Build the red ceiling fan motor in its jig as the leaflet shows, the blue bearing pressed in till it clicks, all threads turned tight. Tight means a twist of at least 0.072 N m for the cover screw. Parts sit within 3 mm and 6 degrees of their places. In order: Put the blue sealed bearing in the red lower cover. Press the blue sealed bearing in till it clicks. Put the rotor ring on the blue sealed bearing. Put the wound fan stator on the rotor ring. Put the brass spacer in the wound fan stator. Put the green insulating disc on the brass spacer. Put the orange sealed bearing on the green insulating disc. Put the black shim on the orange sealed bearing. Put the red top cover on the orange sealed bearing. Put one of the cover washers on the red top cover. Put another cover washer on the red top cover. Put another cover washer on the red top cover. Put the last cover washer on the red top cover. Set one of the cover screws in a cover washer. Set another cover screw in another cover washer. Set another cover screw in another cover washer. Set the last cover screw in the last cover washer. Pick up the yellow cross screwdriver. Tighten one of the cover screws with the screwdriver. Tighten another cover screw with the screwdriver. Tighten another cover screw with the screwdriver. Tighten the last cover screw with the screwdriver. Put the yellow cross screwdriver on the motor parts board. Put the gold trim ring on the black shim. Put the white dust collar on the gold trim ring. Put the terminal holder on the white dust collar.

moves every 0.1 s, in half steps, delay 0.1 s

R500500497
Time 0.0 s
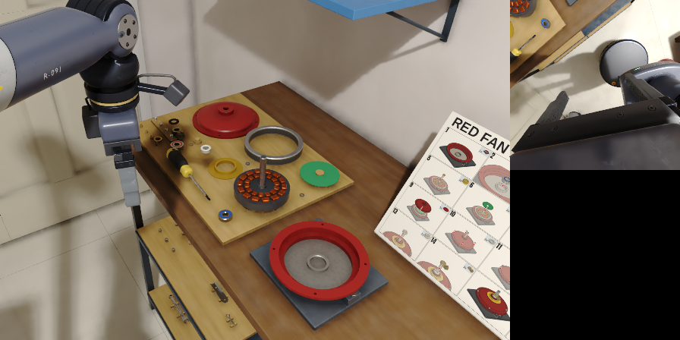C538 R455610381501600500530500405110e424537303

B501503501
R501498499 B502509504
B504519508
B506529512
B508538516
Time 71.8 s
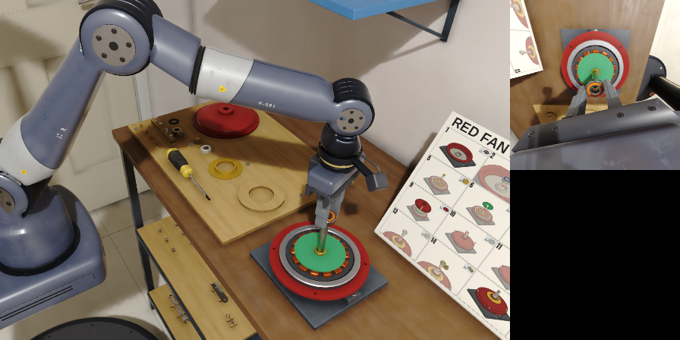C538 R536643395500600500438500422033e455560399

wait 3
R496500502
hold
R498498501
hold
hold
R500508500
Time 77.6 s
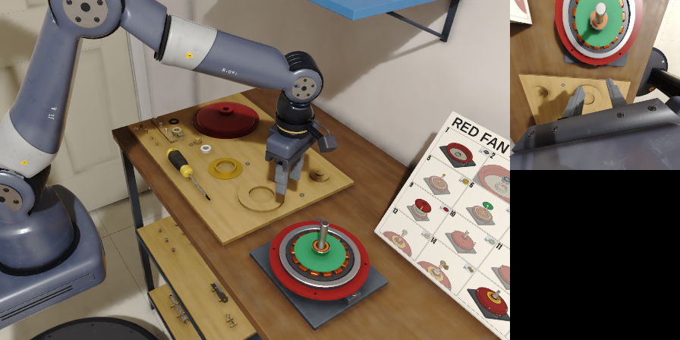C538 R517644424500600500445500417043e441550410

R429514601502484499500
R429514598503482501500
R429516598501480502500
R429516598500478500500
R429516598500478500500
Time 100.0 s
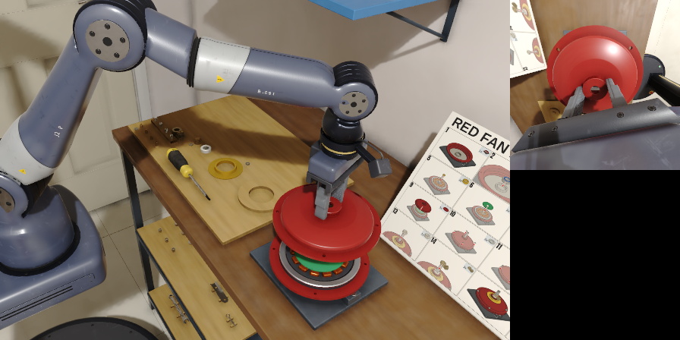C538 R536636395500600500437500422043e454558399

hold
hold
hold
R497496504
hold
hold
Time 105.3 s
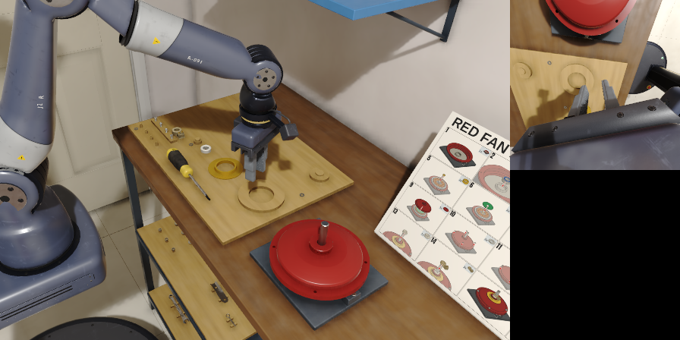C538 R502645432501600500449500414023e432545411

R412516589501478502500
R414516588501476502500
R415516587501474502500
R414518588501474502500
R414518588502476499500
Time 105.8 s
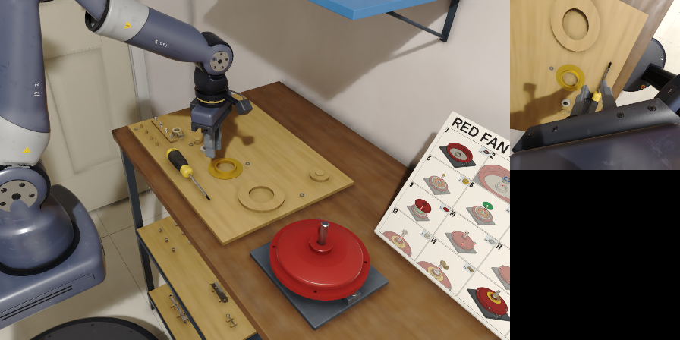C538 R478650456500600499469500405022e421542418

R414520588502476499500
R415520587501478502500
R415522587501480502500
R416522589501480502500
R416524589501482502500
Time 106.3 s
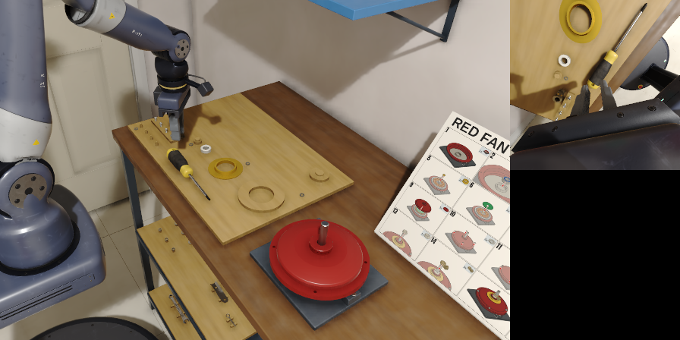C538 R454656480501600499490500401022e416543427

R418524588501486502500
R416526589503488501500
R418528588503490501500
R421532585501492502500
R426536577501494502500
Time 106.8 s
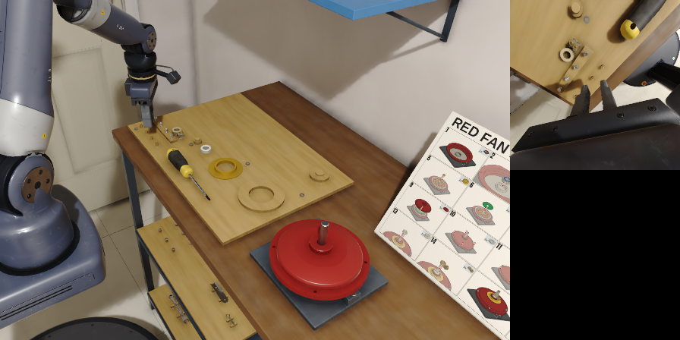C538 R429664507500600499503499400022e410550446

R445534557
R466528536
R487516515
R497504504
hold
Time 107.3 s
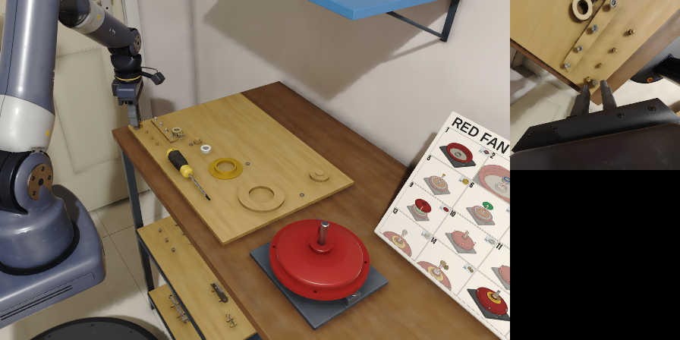C538 R421670516500600500504500400022e407555454

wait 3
R503498496
hold
R503500496
hold
hold
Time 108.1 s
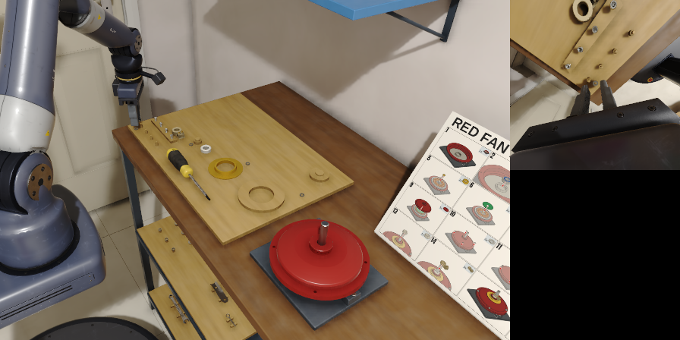C538 R421670515500600500504500400022e407555454

hold
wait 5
R492510497
R486522498
R488526497
R495522498
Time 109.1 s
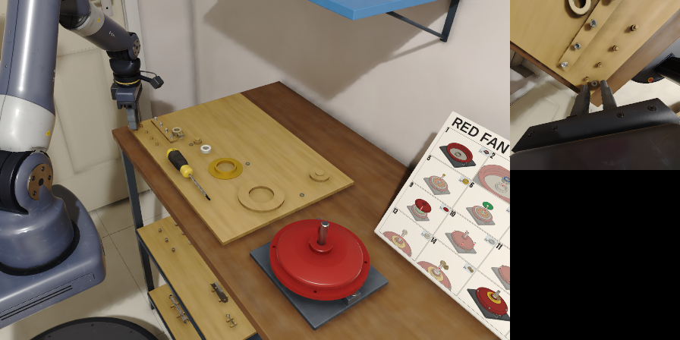C538 R419674515500600500504500400022e407556456

hold
R499502498
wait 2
R499502498500498500497
hold
R499500498500500500497
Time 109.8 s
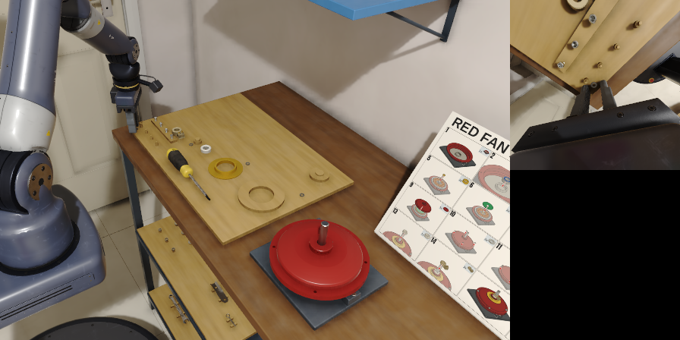C538 R419676515500600500505500400020e407557457

R501500497500500500497
hold
R501500497500500500497
hold
R499500498500500500497
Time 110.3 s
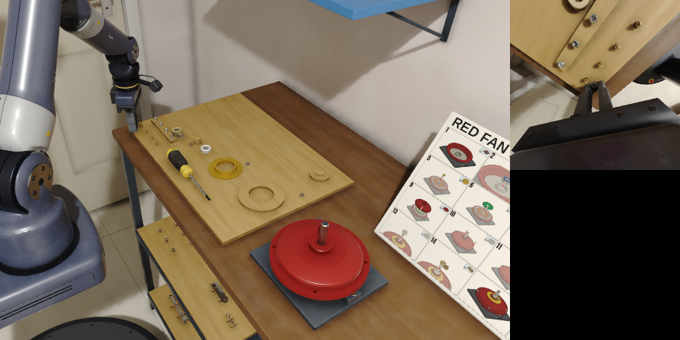C538 R419676515500600500505500400014e407557457

hold
R499500498500500500497
hold
hold
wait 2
R501480497
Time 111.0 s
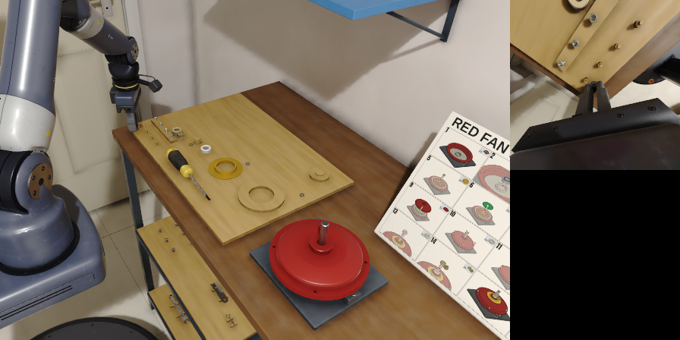C538 R419676515501600500505500400010e407557457

R505456496501502502500
R517426485501510502500
R534406473500518500500
R554406454500522500500
R573420440500526500500
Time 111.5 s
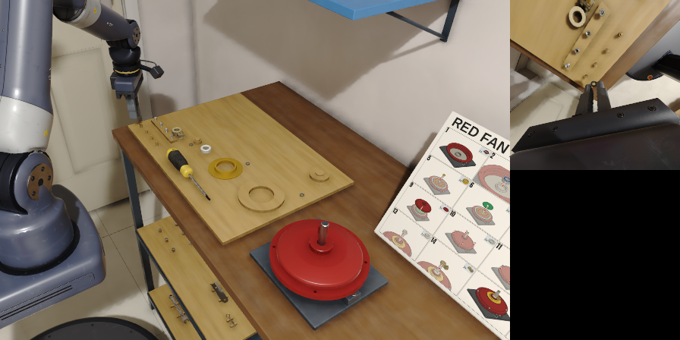C538 R423662513500600500498500400010e407550448

R584442431500530500500
R591458425498534501500
R593472422497540499500
R599482419499546498500
R599490419499550498500
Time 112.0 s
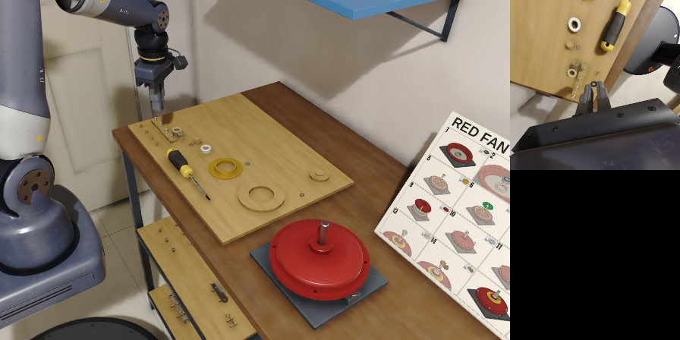C538 R445646494500600500468500405010e411543431

R599496419500554500500
R599502419500558500500
R600504421497560499500
R598508422497560499500
R598512422499560498500
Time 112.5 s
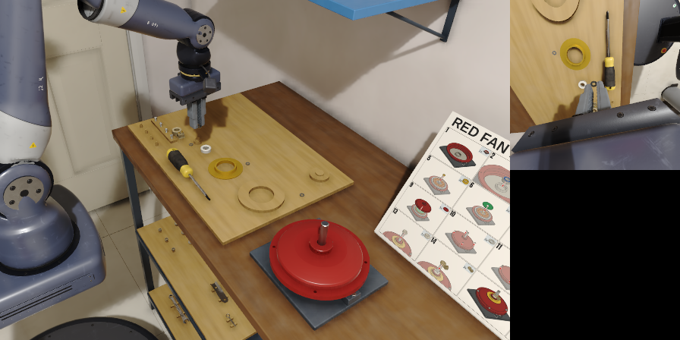C538 R472645472499600500425500434010e419543423

R597516420499558498500
R600516421499554498500
R600520421499550498500
R600522421499546498500
R598524422500540500500
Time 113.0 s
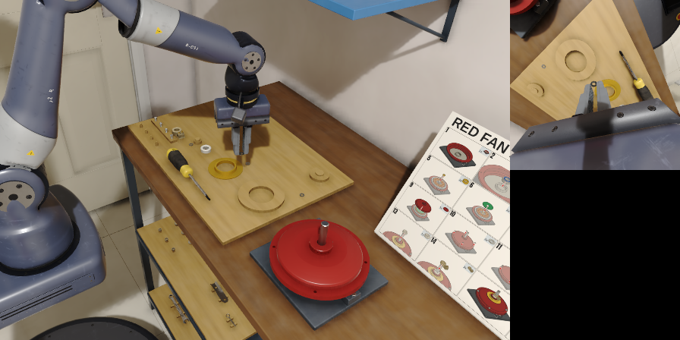C538 R499649451500600500402500481010e433547419

R596524423500534500500
R597526420497530499500
R596526423499526498500
R593528426499520498500
R586528430499514498500
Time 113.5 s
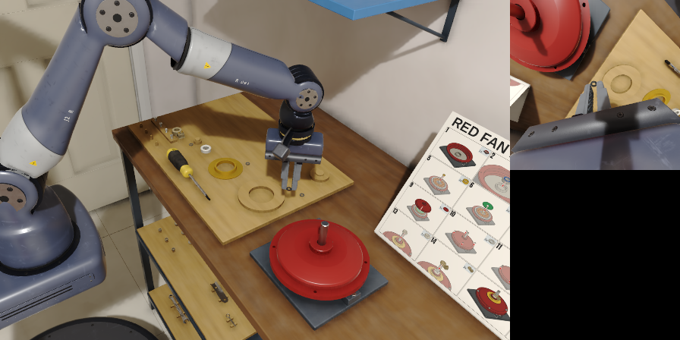C538 R525656430499600500401499512010e452558414

R565522447
R544514466499502498500
R521506483
hold
hold
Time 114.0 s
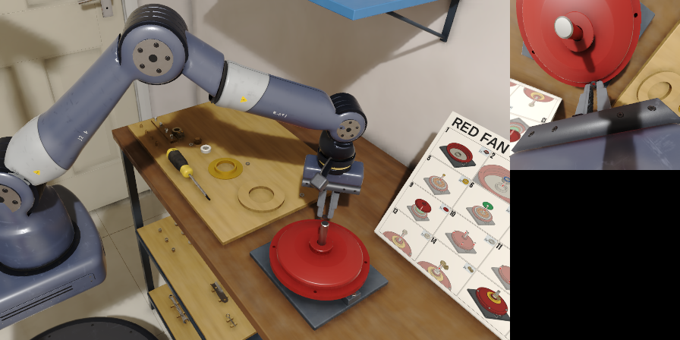C538 R541661417500600500402500519010e464568409

hold
hold
hold
R496498502
hold
hold
